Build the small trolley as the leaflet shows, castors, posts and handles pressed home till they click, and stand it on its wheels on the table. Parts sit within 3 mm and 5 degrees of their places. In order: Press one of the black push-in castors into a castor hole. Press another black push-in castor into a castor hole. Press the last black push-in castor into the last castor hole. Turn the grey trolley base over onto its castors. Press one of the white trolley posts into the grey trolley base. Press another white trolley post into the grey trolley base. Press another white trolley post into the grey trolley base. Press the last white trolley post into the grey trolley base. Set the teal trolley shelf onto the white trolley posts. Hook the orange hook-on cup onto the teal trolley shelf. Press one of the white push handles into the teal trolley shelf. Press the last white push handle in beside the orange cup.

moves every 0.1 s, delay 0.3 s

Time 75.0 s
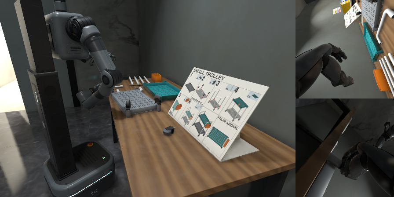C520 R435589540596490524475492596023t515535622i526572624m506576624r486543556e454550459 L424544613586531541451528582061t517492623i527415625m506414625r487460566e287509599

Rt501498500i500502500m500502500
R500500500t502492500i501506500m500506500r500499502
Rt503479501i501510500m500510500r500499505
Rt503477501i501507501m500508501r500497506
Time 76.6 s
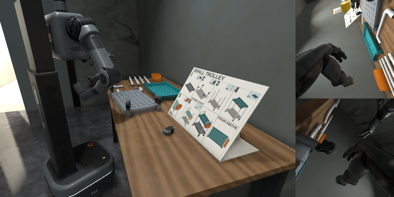C520 R438568533599492512486473595062t517508623i527586625m506586625r487540567e454547450 L424543613586531541451528582061t517492623i527415625m506414625r487460566e287509599

R531480485516509504500m500499500e490491477
R531480485516509504500t500501500i500499500m500499500e488491478
R531480485516509504500e486492479
R531480485516508504500i500499500m500499500e490492483
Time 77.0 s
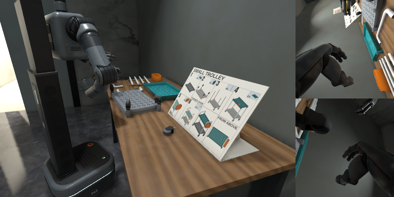C520 R450561527600497500499452588061t517508623i527585625m506585625r487540567e452543439 L424544613586531541451528582061t517492623i527415625m506414625r487460566e287509599

R531480485516508504500e490493485
R531480485516509504500t499501501e491495488
R532480485516509504500i500499500m500499500e488496489
R531480485515509504500t500501500i500501500e488497491
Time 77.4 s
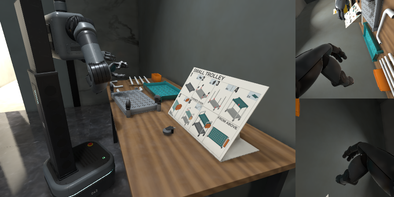C520 R465551519599507486515431571059t517509623i527584625m506584625r487540567e447539430 L424543613586531541451528582061t517492623i527415625m506414625r487460566e287509599

R531480485515509505500t500505500i500498500m500498500r500500499e485499492
R531480484516509505500t500500499i500499500m500499500r500501500e488500494
R530482482516509504500t500499500r500500501e493499496
R528485482516509504500r500500501e490502497
